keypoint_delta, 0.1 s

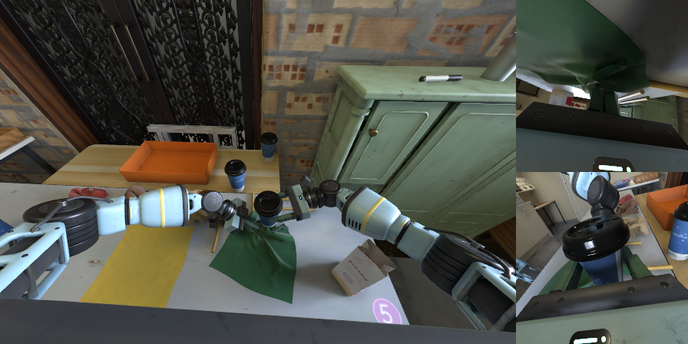R 43 510 327, -96 24 -15, -15 0 99, 72. L -10 602 315, 70 71 -4, 6 0 100, 2. Base. Head 3 45. Camera 629, 0 71 71, 100 0 0

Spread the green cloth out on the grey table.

R496515504499500504501500496 L492499503500500496500500505 B500500500
